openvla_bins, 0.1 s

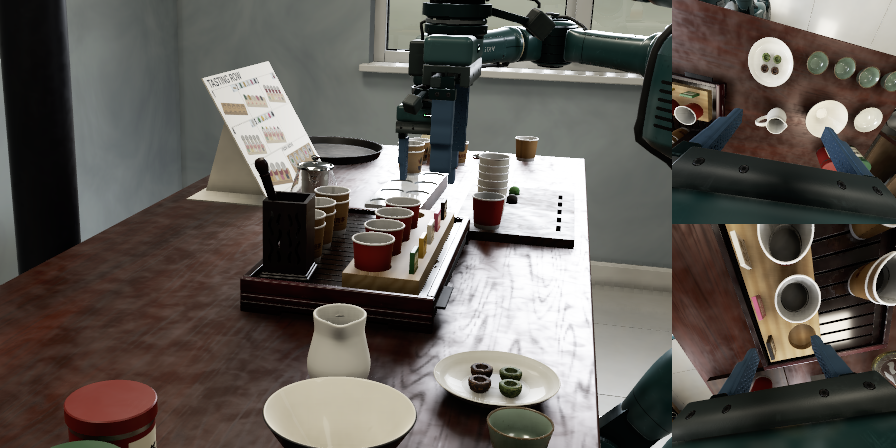R 159 -86 1518, -2 96 27, -97 -9 24, 73. L 120 -79 925, -2 96 27, -26 26 -93, 110. Base. Camera 476, 2 -96 -27

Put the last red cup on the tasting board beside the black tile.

141 125 140 128 128 128 169 128 128 128 128 128 128 255 128 128 128
